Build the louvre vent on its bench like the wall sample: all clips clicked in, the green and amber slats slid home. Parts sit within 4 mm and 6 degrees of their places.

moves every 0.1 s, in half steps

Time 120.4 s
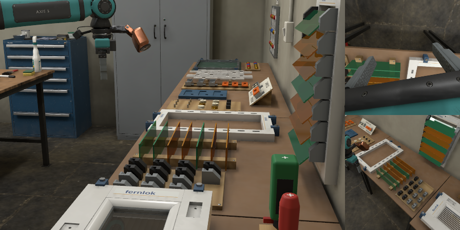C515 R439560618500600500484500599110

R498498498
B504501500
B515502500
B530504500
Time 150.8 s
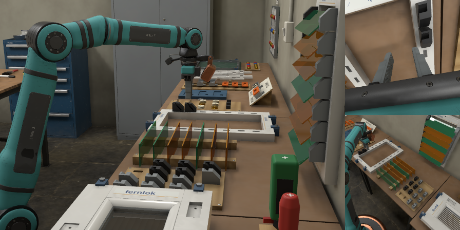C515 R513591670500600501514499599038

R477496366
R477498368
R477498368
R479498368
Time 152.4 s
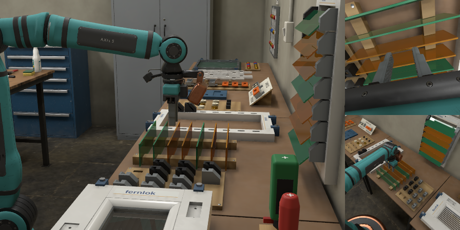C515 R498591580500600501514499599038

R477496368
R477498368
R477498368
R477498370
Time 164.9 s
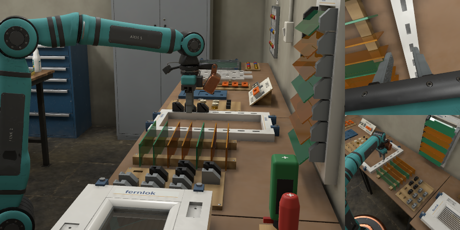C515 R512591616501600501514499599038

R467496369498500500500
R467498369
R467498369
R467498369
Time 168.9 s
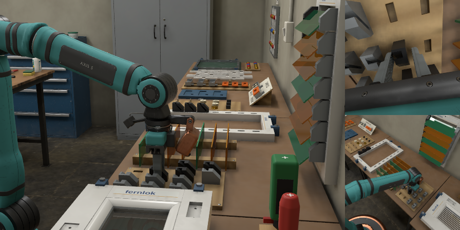C515 R489611521500600500514500599036

hold
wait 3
R498496502
R498488502
R498474500
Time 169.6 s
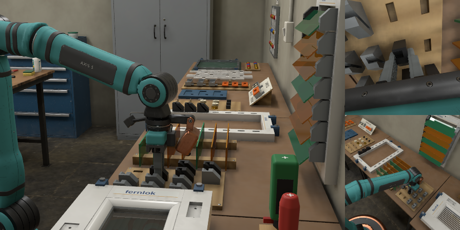C515 R489610521500600500514500599021

R498452500
R498428502
R499404510
R505392523
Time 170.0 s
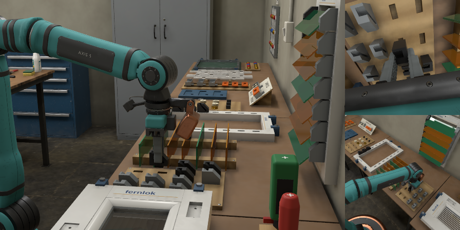C515 R489597522500600500514500599021

R514406553
R524432581
R534464608
R538484622
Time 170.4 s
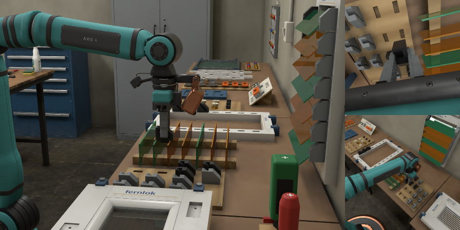C515 R494586536500600499514501599021

R539496628
R539498630
R539500632
R541500631
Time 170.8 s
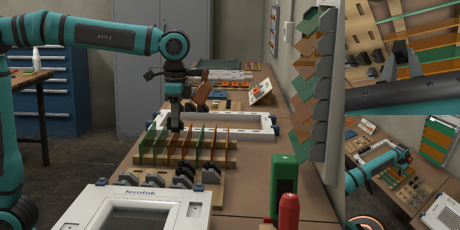C515 R501586559500600499514501599021

R539500632
R541498629
R539500630
R539500630
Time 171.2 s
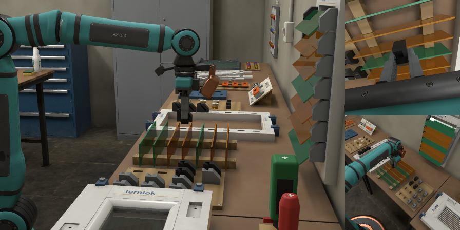C515 R508586582500600499514501599021

R541500630
R541500629
R541498629
R541500629
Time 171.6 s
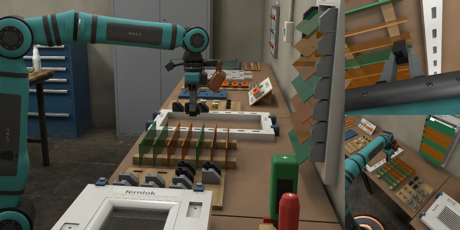C515 R516586604500600499514501599021

R541500629
R541500629
R541498629
R539498630
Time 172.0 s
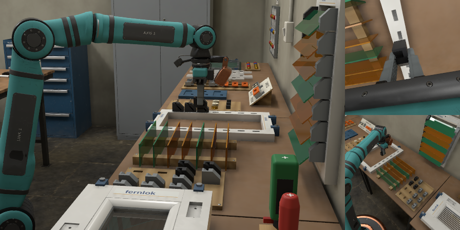C515 R523586627500600499514501599021

R541498628
R539498628
R541498628
R541498628
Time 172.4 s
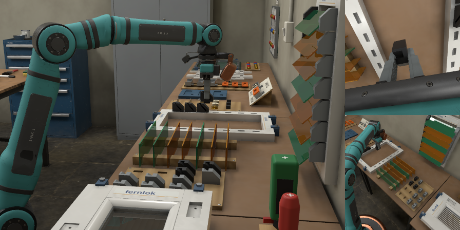C515 R531586650500600499514501599021

R541498628
R538500626
R538508622
R537520614
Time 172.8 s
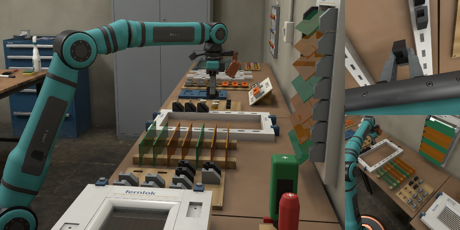C515 R538587673500600499514501599021

R529544589
R519562560
R509564531
R502550512
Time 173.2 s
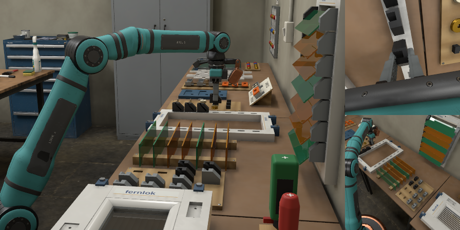C515 R541597684500600500514500599021

R500528500
hold
R497500496
hold
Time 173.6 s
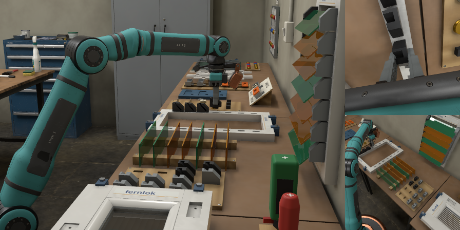C515 R541600684500600500514500599021

hold
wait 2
R499496494
hold
hold
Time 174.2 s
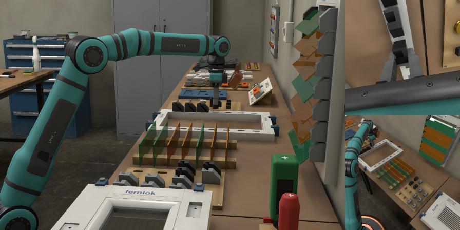C515 R541600683500600500514500599021

hold
hold
R497506496
R497514496
R497520496
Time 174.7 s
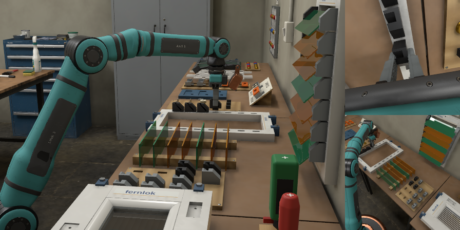C515 R541601683500600500514500599021

R500520498
R500522498
R500522498
R497522496
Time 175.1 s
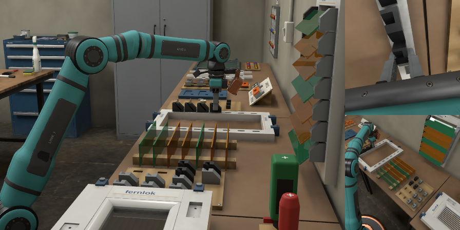C515 R541606683500600500514500599021

R497520496
R497524496
R497528496
R497530496
R497528496
R497520496
R497508496
R497500496
R497492496
R497490496
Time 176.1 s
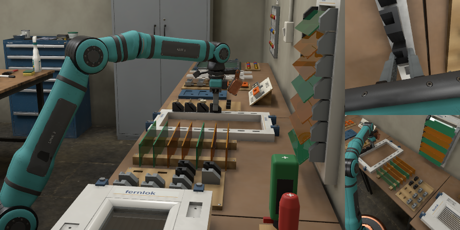C515 R541606683500600500514500599021

hold
hold
R497492496500500500517
R497496496
hold
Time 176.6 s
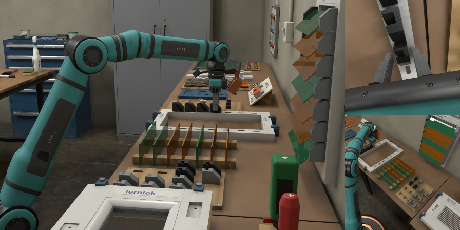C515 R541606683500600500514500599038

hold
R500490498
R498476498
R497452496
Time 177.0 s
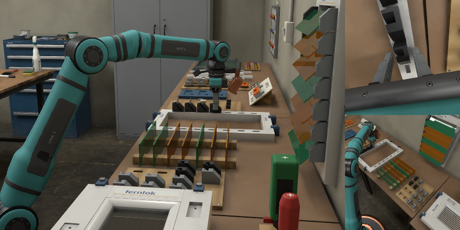C515 R541604683500600500514500599038

R497434490
R493426467
R487432441
R479452408
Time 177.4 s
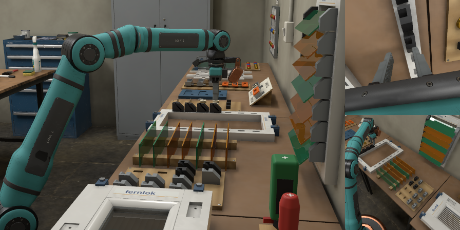C515 R540593677500600500514500599038

R471474387
R469492371
R469496369
R471496369
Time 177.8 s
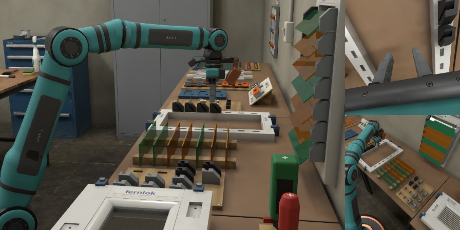C515 R535591655500600501514499599038

R471496369
R471498369
R469498369
R469498367
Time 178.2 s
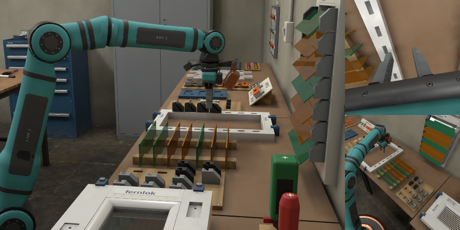C515 R530591632500600501514499599038

R469496367
R471496367
R471496369
R471498369
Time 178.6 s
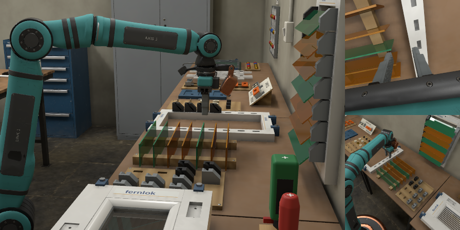C515 R525591609500600501514499599038

R469496371
R469498371
R469498369
R471498369
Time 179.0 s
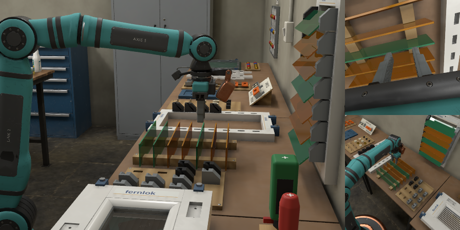C515 R520591586500600501514499599038

R469496369
R469496371
R469496371
R471498371
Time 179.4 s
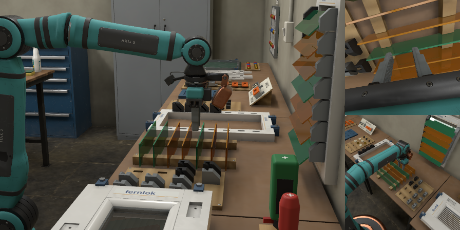C515 R515591563500600501514499599038

R471498369
R469498371
R470500375
R474512393
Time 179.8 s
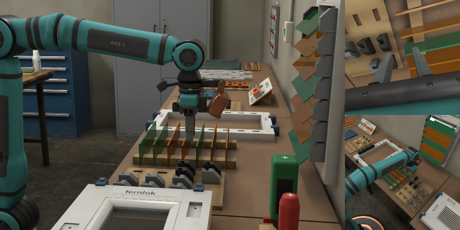C515 R510591540500600501514499599038

R481524414
R488534447
R494536475
R495526493
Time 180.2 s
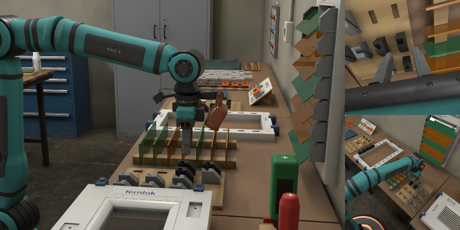C515 R508597531500600501514499599038

hold
hold
R498496502
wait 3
R499498504
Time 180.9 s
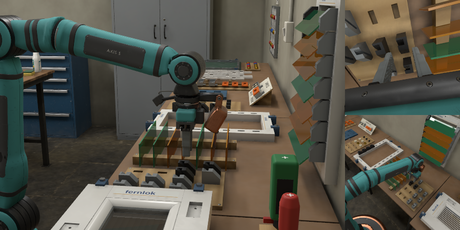C515 R508598531500600500514500599038

hold
R497498505
hold
hold
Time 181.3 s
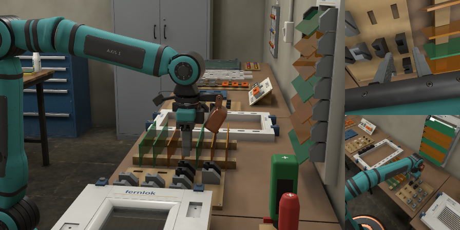C515 R508598531500600500514500599038

R498498502
hold
R498504502
R498516502
R498532502
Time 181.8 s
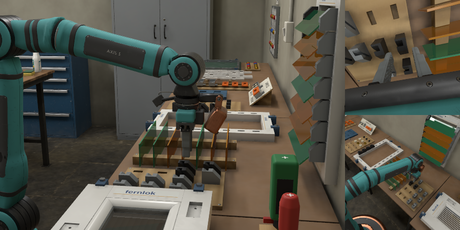C515 R508599531500600500514500599038

R498548500
R498552500
R498548500
R498534502
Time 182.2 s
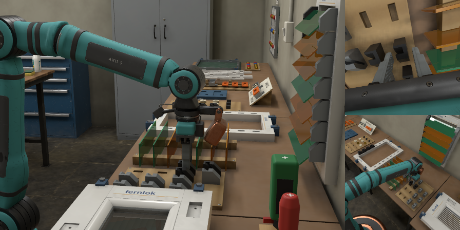C515 R508608531500600500514500599038

hold
hold
R498498500
R498498500500500498462
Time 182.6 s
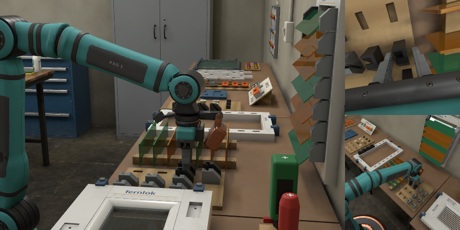C515 R508611531500600500514500599038

hold
hold
hold
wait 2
R498492502
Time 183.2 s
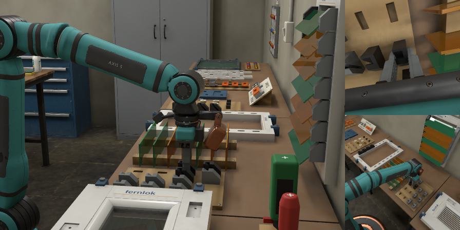C515 R508611531501600500514500599021

R498484502
R498466502
R498444500
R499418504
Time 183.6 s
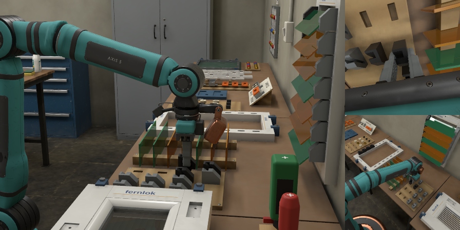C515 R508605531501600500514500599021

R502398512
R507396533
R517414562
R525444591
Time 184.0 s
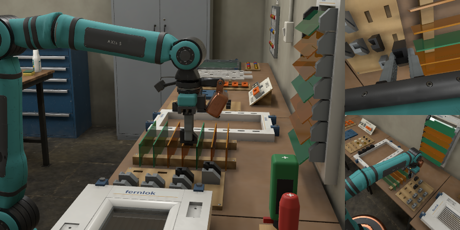C515 R510588538501600500514500599021

R533472614500500502500
R536488624
R537496630
R537498630
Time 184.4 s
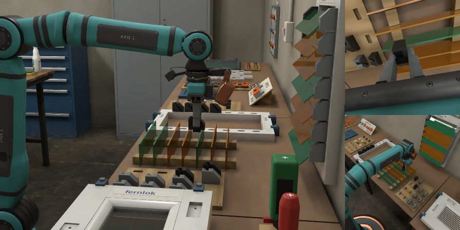C515 R516586557500600499514501599021

R537498630
R537500630
R537498628
R539498630
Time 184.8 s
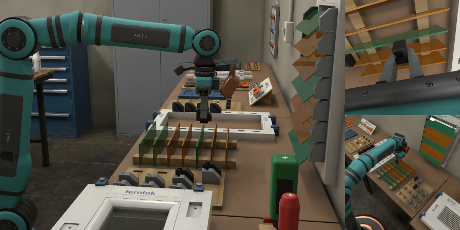C515 R523586582500600499514501599021

R539498628
R539498630
R537500628
R537500628
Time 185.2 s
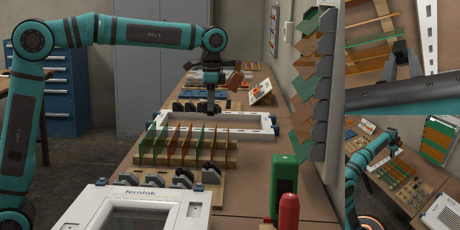C515 R530586602500600500514501599021

R539498628
R539498628
R539498628
R537498628
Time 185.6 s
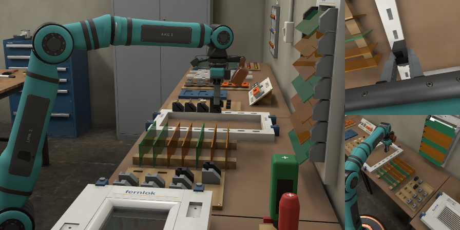C515 R538586628500600500514500599021

R537498628
R537498628
R536498626
R538498626
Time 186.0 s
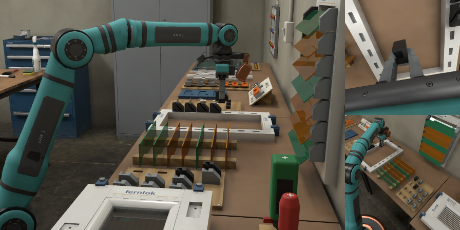C515 R545586651500600500514500599021

R538498626
R536502624
R536510620
R531528605
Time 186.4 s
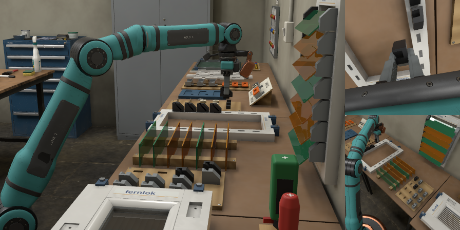C515 R551587673500600500514500599021

R523552577
R515566546
R505560521
R499542506
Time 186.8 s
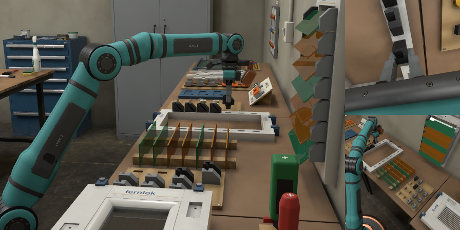C515 R554598682500600500514500599021

hold
hold
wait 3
R499496496
R499496494
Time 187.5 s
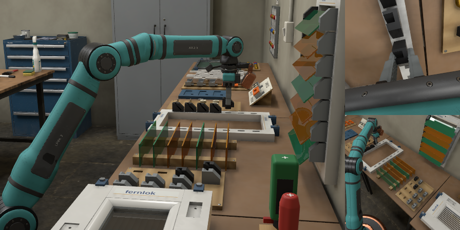C515 R554600682500600500514500599021

hold
hold
hold
R500506498
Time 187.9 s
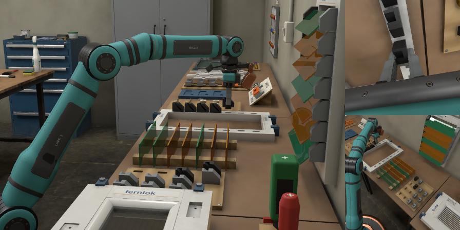C515 R554600682500600500514500599021

R499516496
R499524496
R497522496
R498520498500500498500
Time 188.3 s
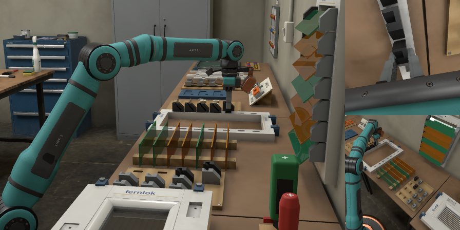C515 R554604681500600500514500599021

R498520498
R498524498
R498524498
R497524496
R499530496
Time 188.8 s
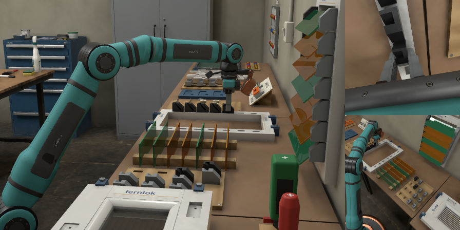C515 R554606682500600500514500599021

hold
hold
R500520498
R498510498
R498500498
R497492496
R497490496
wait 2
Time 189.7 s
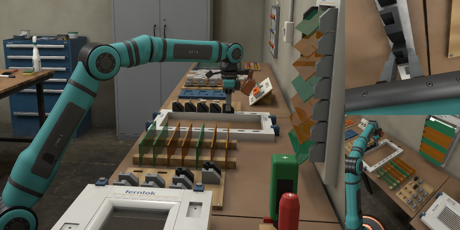C515 R554606682500600500514500599021

R497494496500500500517
R497496496
R500500498
hold
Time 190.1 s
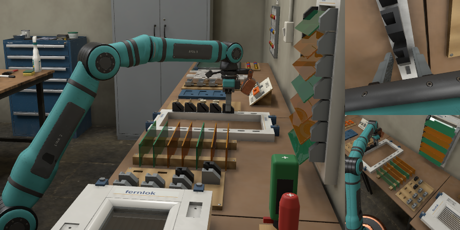C515 R554606681500600500514500599038

R500490498
R497474496
R497450494
R494432489
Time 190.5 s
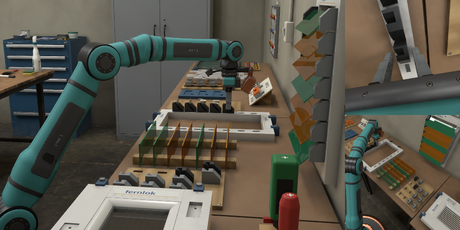C515 R554603681500600500514500599038

R489426469
R481432442
R473454409
R465476386
